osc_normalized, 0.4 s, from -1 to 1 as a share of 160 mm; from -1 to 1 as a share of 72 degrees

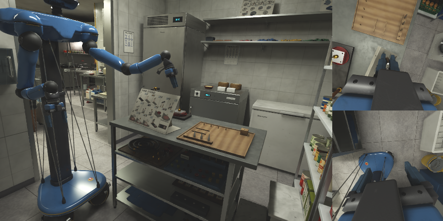R 269 -216 963, 15 0 -99, 8 -100 1, 94. L 789 350 1201, 40 3 -91, 7 -100 0, 14. Base. Camera 1384 -877 1383, -46 85 -26, 87 49 5

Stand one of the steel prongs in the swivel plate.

[0.000, 0.000, 0.000, 0.000, 0.000, 0.000, -1.00, 0.000, 0.000, 0.000, 0.000, 0.000, 0.000, 1.00, -0.070, 0.502, -0.029]
